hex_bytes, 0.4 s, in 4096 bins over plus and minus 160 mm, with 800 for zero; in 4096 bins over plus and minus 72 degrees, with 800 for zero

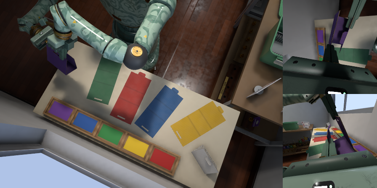R -382 894 425, 78 2 -62, -61 -19 -77, 1. L -333 823 361, -30 88 -37, 55 47 69, 1. Base. Camera 1062, 0 97 23, 100 0 0

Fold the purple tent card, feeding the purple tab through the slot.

88E8707FD80680897EFEF80080180080A7FD7FDFF0800800800
